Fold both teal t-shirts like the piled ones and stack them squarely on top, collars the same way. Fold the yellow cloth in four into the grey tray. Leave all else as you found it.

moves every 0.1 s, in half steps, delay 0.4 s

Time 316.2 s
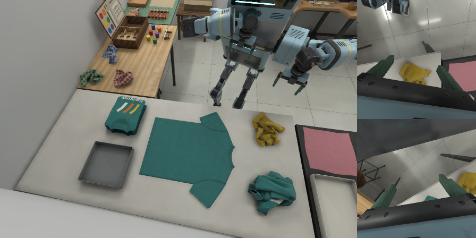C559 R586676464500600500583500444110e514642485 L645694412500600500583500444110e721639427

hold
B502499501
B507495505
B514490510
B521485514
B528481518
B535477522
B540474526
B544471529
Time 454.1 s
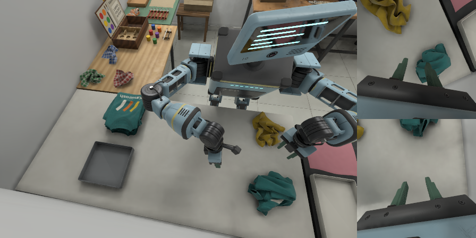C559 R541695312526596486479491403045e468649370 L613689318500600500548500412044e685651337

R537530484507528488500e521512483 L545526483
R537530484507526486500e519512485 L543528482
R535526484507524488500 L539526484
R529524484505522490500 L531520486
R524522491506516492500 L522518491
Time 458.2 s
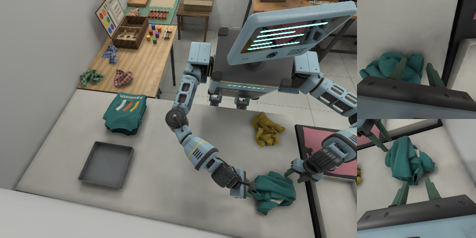C559 R578715285569571487481500402042e495677355 L633727298489599488587504451052e703670349

R514512499 L500512498e500504500
R506506498 L500504498e500504500
L500502500
R500500500 L500502500500500500503
R500498500498500500491 L500502500500500500492
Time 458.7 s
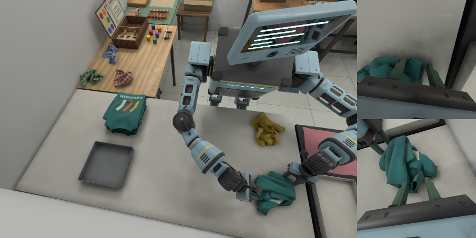C559 R585721283569571487481500402042e502679353 L632734297489599488587504451052e702671348

R500500500
hold
hold
L500502500500500500497
hold
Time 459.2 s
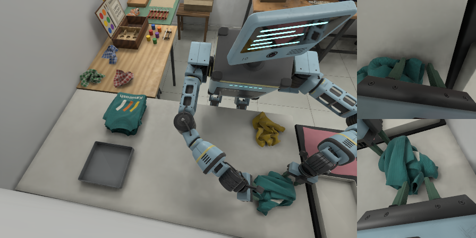C559 R586721283569571486480500402034e503680353 L632735297489599488587504451049e702672348

R500500500500500500493 L500502500500500502490
L500502500500500502490
hold
hold
R500500500500500500492 L498500500500500500490
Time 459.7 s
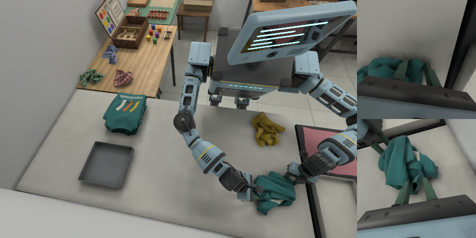C559 R586722283569571486480499402033e502680353 L632735297489599488587503451042e702672348

L500500500500500500490
L500500500
hold
R500500500500500500492 L500500500500500500490
L500500500500500500490
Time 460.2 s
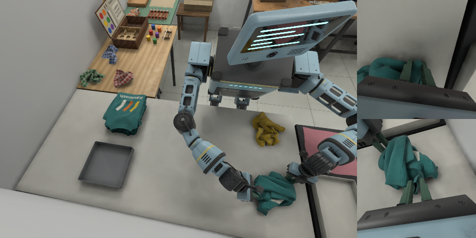C559 R586722283569571486480499402018e502680353 L632735297489599488587504451022e702672348

L500500500500500500490
hold
R500500500500500500495 L500500500500500500494
R500500500500500500495 L500500500500500500494
hold
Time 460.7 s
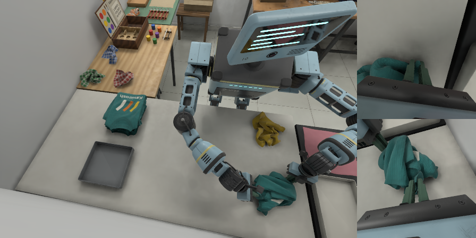C559 R586722283569571486480499402009e502680353 L632735297489599488587504451011e702672348

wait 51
R494486502502500502500 L498484500
R486470507502500506500 L496464502
R475452513503500510500 L492442504
R469442518503500512500 L488430509
R465438520503500512500 L484428509
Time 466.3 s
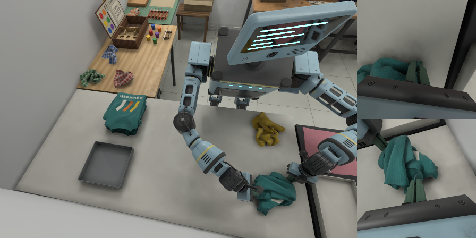C559 R586721283569571486480500402003e502680353 L632735297489599488587504451006e702672348

R463444522503500512500 L482434509e494470492
R459450524501502512500 L480438507500504500500
R456452529497502512500 L478444509498510500500
R452456533495502512500e449456521 L475448511494516502500
R452458535493504512500 L473450512492522502500
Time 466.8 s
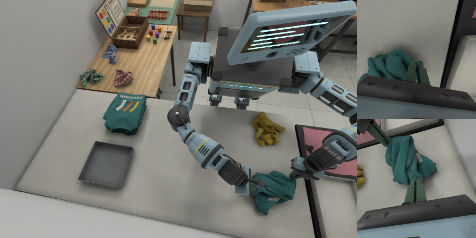C559 R578708287562578488480500402003e496670354 L629718299489599487587504451006e702667347

R450460537489504513500 L471452512488526501500
R448462539487504513500 L467456512486530501490
R446464539485506511500 L465456512484534501500
R446464539485506511500 L465458512484534501500
R446466539485504513500 L467458512482534501500e490480495
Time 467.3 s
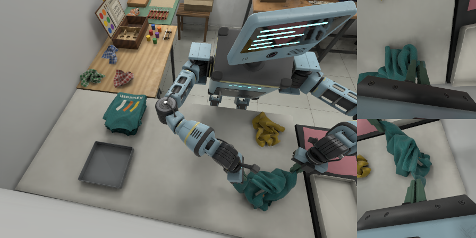C559 R565695295552584482478493403003e483659359 L623703301486598485579502439006e699661345

R448466537485504513500 L467460512482534499500e490476495
R450466533485506513500 L469462512482532497500
R452466531487506513500 L469462512482530495500
R454468529489504511500 L471462512484528493500
R453468527491504511500 L472462510484526493500
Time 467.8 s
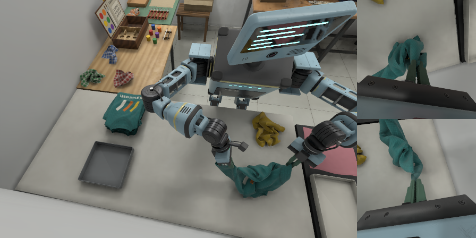C559 R551686306541585467475475406003e468651370 L614692305479595475557491418006e697657344

R455466527491504513500 L474462509484524493500
R457468526491504513500e480476535 L474464509484524493500
R457468524491504511500 L474466509482522493500
R457470522493504510500 L474466509482522493500
R457470522493504510500 L474466507481522491500
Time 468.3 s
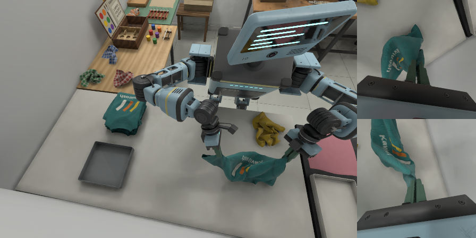C559 R538677314530584455474462411003e459645381 L606681308476591466533475409006e693652341

R459470522493504512500 L474466507481522491500
R459470520491504513500 L474468507481522491500
R461472518493504510500 L476468507481522489500
R465474518492504508500 L478472507483520491500
R471478514494504508500 L482476507486516493500
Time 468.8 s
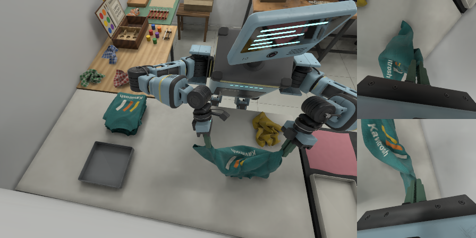C559 R526668320519583447475452416003e453641390 L599672310474586457511458410006e688647339

R478484509496504508500 L488482505490512495500e488482501
R484490507 L492488502492508494500e490484501
R492496502498500502500 Le498494500
L498500500
R500500500
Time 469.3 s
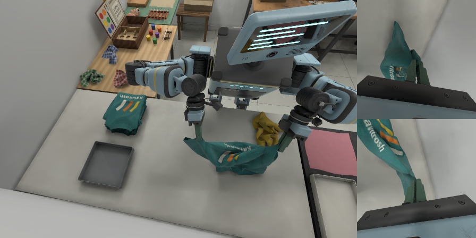C559 R517661325509580441477444420003e450640398 L593664312473581449492445417006e683642337

hold
hold
R500496500 L500494500
R500484500e502500492 L500484502e496504494
R500468502e501498486 L500470502498502500500e491500490
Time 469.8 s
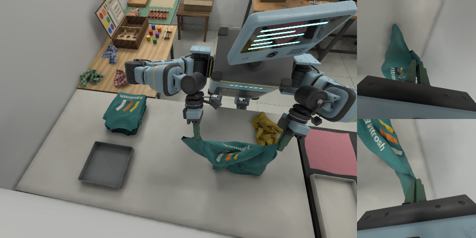C559 R515661326508580440478443421003e449639399 L592663313473581447489443419006e682640338

R500458502498500500500e503488486 L500458500e492488494
R500450500e505478488 L500448500498500500500e490474497
R500440502e509472487 L500440502e488468499
R500442502e508466492 L500440502498500500500e490464503
R500448502498500500500e508464498 L500446502e494462506
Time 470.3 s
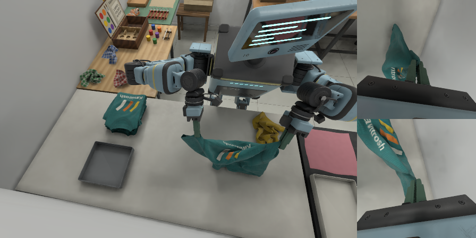C559 R515655326508580440478443421003e449639398 L592658313472580447489442419006e681640337

R500448502e508462500 L500448502498500500500e494460508
R500452502e508460504 L500452500e497460510
R500456500e506460506 L500456500e499462512
R500460500e508464506 L500460502e499466512
R500460502e508466508 L500460502e499466514
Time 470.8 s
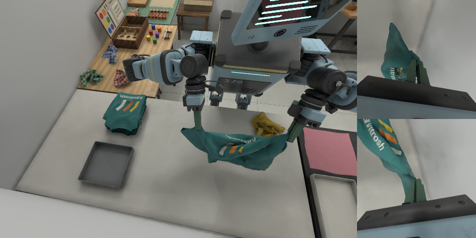C559 R515640326508579439478442422003e451631396 L592643313472580446489442419006e678631337

R500462502e509466510 L500462500498500500500e499466518
R500462500e511464513 L500460500e499466520
R500468498e513468513 L500466498500500500500e497470522
R500480496e513474515 L500478496502500500500e497478524
R498496494502500500500e513488509 L498496494504500500500e495494518
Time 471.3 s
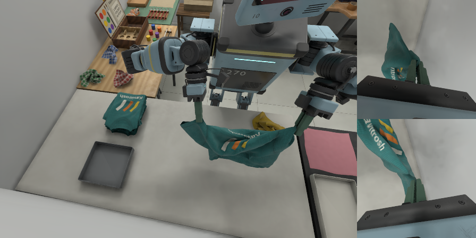C559 R516628327508579439478442422003e453621397 L592631314472579446489441420006e678621340

R498508494504500500500e508504500 L498508494e494508506
Le496512498
hold
hold
L502496504
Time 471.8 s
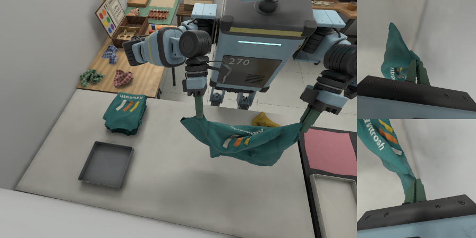C559 R515622326508579440478442421003e456614401 L592625313472580447489443419006e677614346

R500498502
hold
hold
hold
hold
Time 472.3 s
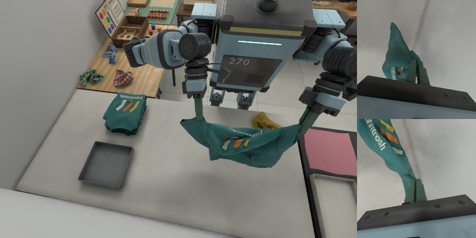C559 R515623326508580440478443421003e456615400 L592626313472580447489443419006e677616346

hold
hold
hold
L500498500
hold
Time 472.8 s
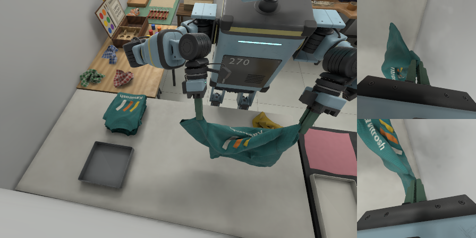C559 R515623326508580440478443421003e456615400 L592626313472580447489443419006e677616346

R500498500
hold
hold
hold
hold
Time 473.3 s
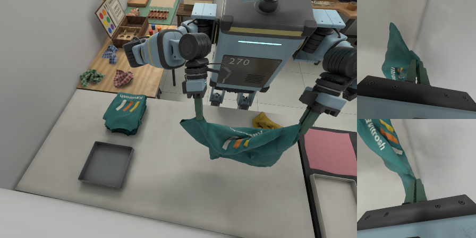C559 R515623326508580440478443421003e456615400 L592626313472580447489443419006e677616346

hold
R492500494498502500500 L496502496
R479504489496502500500 L494506492
R467508484494500502500 L489512489
R459508478492500502500 L485516485
R455508477492502500500 L483518483
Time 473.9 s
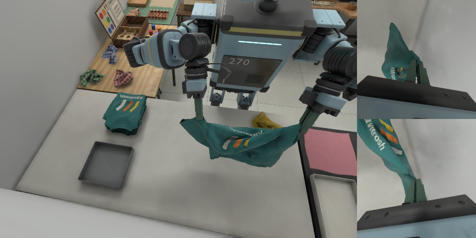C559 R515623326508580440478443421003e456615400 L592626313472580447489443419006e677616346

R455508477492502500500 L483518483
R455508477492500502500 L485516483
R455510477492500502500 L485516483
R457508476490500503500 L485516483
R457510476490502503500 L485518483
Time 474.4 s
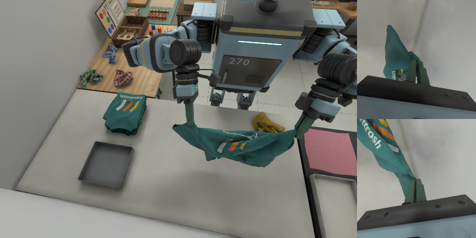C559 R507625321507577436478439424003e453618404 L589629309473580447489443419006e674618345

R461508480492502500500 L487516485
R465506482494502500500 L489514487
R473504487494500500500 L491508490
R483504491 L494506494
R492502494
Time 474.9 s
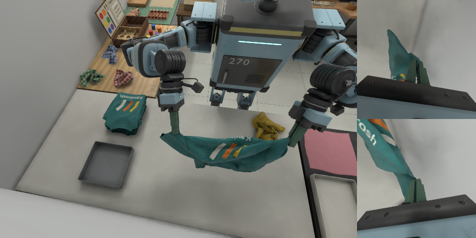C559 R495628314505571430479432430003e450621409 L585634305473580447489443419006e671620344

R498500498
hold
hold
hold
hold
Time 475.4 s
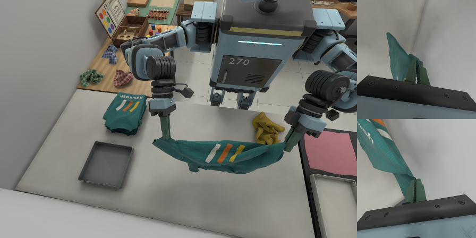C559 R488629311505569427478430432003e449623412 L582637302473580447489443419006e669622343

L500500498
hold
hold
hold
hold
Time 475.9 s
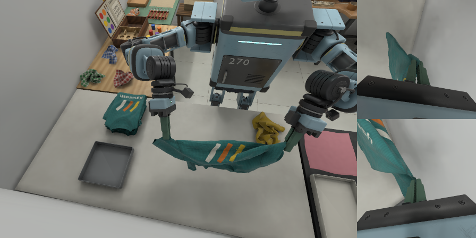C559 R488629311505569428478430432003e449623412 L582637302473580447489443419006e669621343

hold
hold
hold
hold
hold
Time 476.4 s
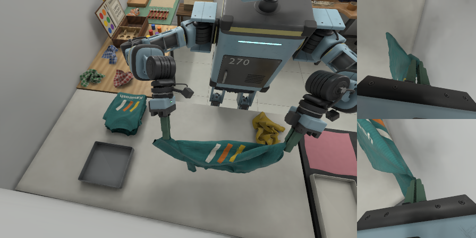C559 R488629311505569428478430432003e449623412 L582637302473580447489443419006e669622343

hold
hold
hold
R489508491 L493512486496500500500
R479520479 L484528469492500500500
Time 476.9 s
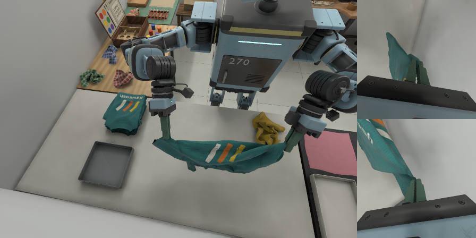C559 R488629311505569427478430432003e449623412 L582637302473580447489443419006e669622343

R470534472 L475546455488500503500
R464540470 L471556450484500503500
R465546476 L473560455484498503500
R469546484 L476560465486498503500
R475548491 L481558477488500503500
R482550497 L487558487492500502500e498528502
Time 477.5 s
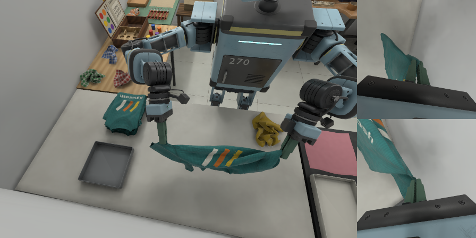C559 R485633307505569428478430432003e450624411 L579642296472577443490439422006e667625343

R488552507 L494556498
R493554518500500502500 L499556510
R498554536502500502500 L501554526502500500500
R503556550504500500500 L502554536504502500500
R507558560504500500500 L504554544504502498500
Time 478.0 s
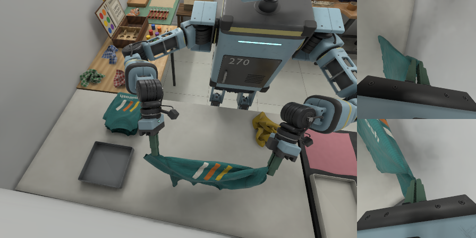C559 R477646303505569428478430432003e449629413 L573659288471570435492430429006e663634343

R508560564504500500500 L507554548506500498500
R507558560506500498500 L507552548506500498500
R509556558506500498500 L507550546506500500500
R509556554506498500500 L509548546506500500500
R509554554508498500500 L509546548508502498500
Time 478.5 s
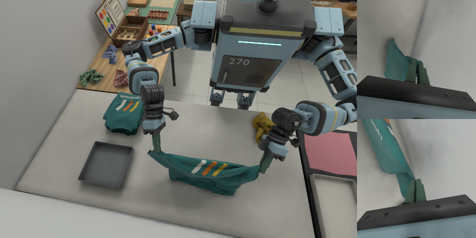C559 R477661314505570429478431431003e445633424 L574674295471571436491432427006e666642345

R509554554510500499500 L509544550508502498500e509516510
R509556554510500497500 L509544552508500498500e509516510
R509554556510498497500 L509544554510500497500
R509554556510498497500 L509544554512502497500
R509552556510498499500 L509544554512502497500
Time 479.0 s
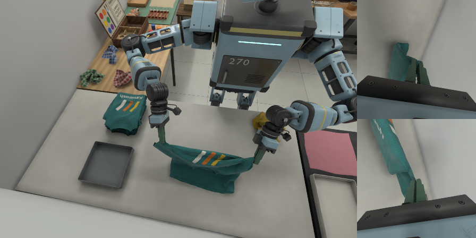C559 R480677329506574433478435427003e443634436 L576687308471575441490436424006e669650348

R509554556512500499500 L509544552510500497500
R511554557512500497500 L509542550512500497500
R511554557512498497500 L509544552512502497500
R511552557514498497500 L511544549514502497500
R511552557514498497500 L511544549514502497500
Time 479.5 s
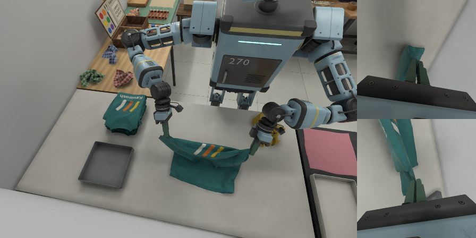C559 R482691344508580440478443421003e442633444 L578699322473581448488444418006e671655351

R511552557516498497500 L509544548516502497500
R511552559516498497500 L509544548516502495500
R511552559516498497500 L509542546518502495500e502512508
R511552559518498497500 L509540548518502497500e502512508
R511550559520498497500 L511540547520500497500e505514510
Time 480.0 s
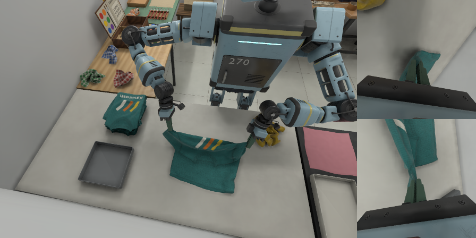C559 R486705360510586450478453415003e442632450 L581710335474587458487453413006e673662354

R511550559520498497500 L511538547520500497500
R509544556520498497500 L508532542518502497500
R509540550518498497500 L506528538518502495500
R506528536514498497500 L506520528514502497500
R505520524510500497500 L503514520510502497500
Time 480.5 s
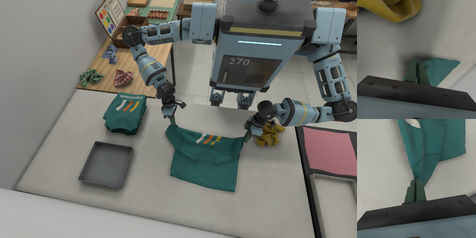C559 R489719376514592464478468408003e442633452 L584722348477593473484469406006e674666357

R503510514506500500500 L503506512
L500502504504500500500
hold
L500500500500500500500
hold
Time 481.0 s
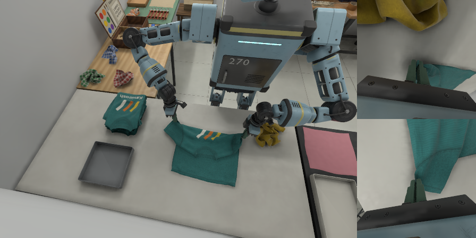C559 R491729388517596478479482404003e442635452 L585729357480597486482482403006e674669359

hold
R500502500500500500505 L500502500500500500510
R500502500500500500515 L500502500500500500515
R500504500 L500504500
R500504500500500500509 L500504500500500500511
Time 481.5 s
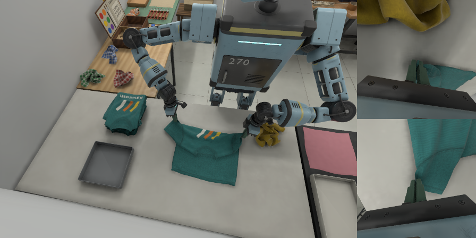C559 R491729388517596479479483404003e442635452 L585729358480597487482483403006e674669359

R500506500 L500504500
R500504500500500500504 L500504500500500500504
R500504500 L500504500
R500500500 L500500500
R498484500 L502484500
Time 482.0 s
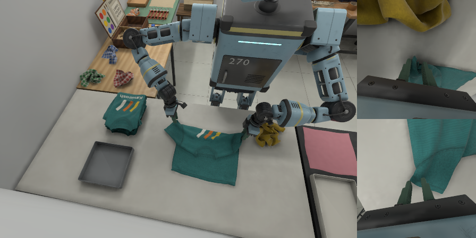C559 R491730388517596479479483404027e442635452 L585730358480597487482483403032e674669359

R494464500500500500505 L504464498500500500504
R492444502 L506444498
R492434502 L508434500
R496442500 L510442497
R500458498 L510458495
